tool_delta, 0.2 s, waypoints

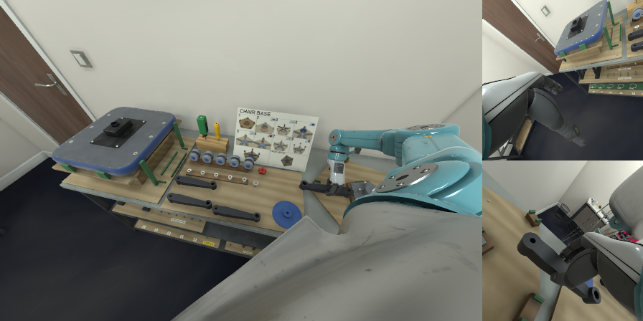R 388 602 381, 1 100 -1, -21 0 -98, 26, tips 15 27 124, 22 68 125, 4 68 125. L -536 372 -36, 0 100 0, 56 0 -83, 96, tips 15 12 123, 21 -106 124, 4 -106 125. Base. Head -34 48. Camera 719, 0 74 67, 100 0 0

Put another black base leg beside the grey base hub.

R503498502500500500486t503526491i499483495m500491497 L505501498500499500500 B494458499
